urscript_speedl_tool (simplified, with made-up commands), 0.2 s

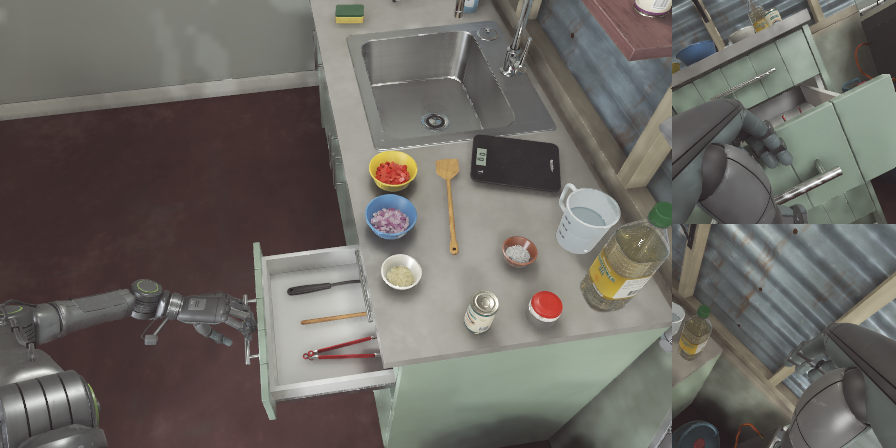R 339 415 213, 0 100 0, 93 0 36, 114, tips 18 -13 147, 25 124 148, 5 125 149, -15 125 145, -33 123 122. L -283 1231 571, 48 86 -16, -88 47 -11, 49, tips 17 -24 148, 25 -87 149, 5 -95 149, -15 -88 144, -33 -91 130. Camera 1300, -2 80 60, 100 3 0

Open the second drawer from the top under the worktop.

right: speedl(in_tool([0.001, 0.000, 0.000, 0.00, 0.00, 0.00]), a=5)
right: rq_move(0)
right: set_thumb([0.000, 0.000, 0.000])
right: set_index([0.000, 0.000, 0.000])
right: set_middle([0.000, 0.000, 0.000])
right: set_ring([0.000, 0.000, 0.000])
right: set_little([0.000, 0.000, 0.000])
left: speedl(in_tool([0.026, -0.085, -0.144, -0.44, 0.01, 0.00]), a=5)
left: rq_move(106)
left: set_thumb([0.000, 0.037, 0.000])
left: set_index([0.000, -0.034, 0.000])
left: set_middle([0.000, 0.004, 0.001])
left: set_ring([0.000, -0.036, 0.000])
left: set_little([0.002, -0.029, 0.000])
